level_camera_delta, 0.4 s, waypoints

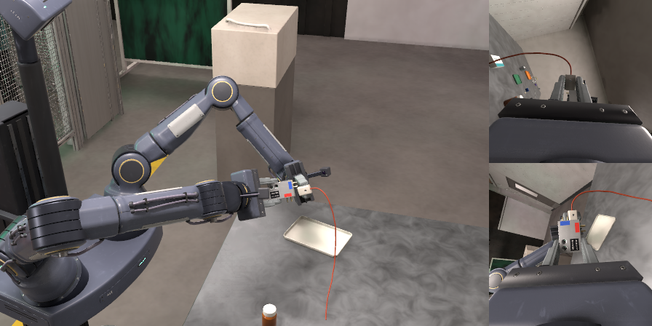R 70 699 1058, 66 35 67, 18 79 -59, 39. L 152 716 1096, 7 -38 -92, -32 -88 34, 21. Camera 951, 0 50 86, 100 0 0

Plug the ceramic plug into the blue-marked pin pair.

R500500500500500500461 L510472483472493519479
